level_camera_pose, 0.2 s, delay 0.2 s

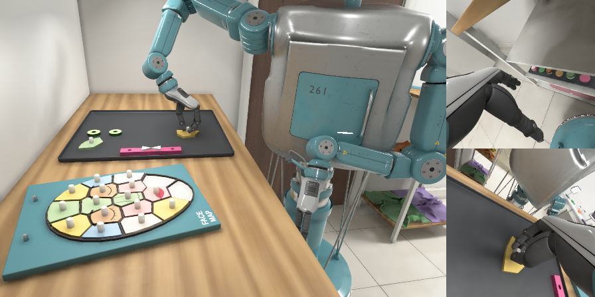R -98 354 924, 0 100 0, 97 0 -22, 5, tips 15 35 124, 24 55 126, 6 56 125. L 251 527 663, 4 99 14, 31 -14 94, 96, tips 15 12 123, 21 -106 124, 4 -106 125. Base. Camera 1181, 2 42 91, 100 -6 0
R475589481500600500597500478005t500500500i500500500m500500500 L563632416504599514531486594096t500500500i500500500m500500500 B500500500

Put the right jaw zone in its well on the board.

R475583479500600500597500478000t501506498i499496498m500498499
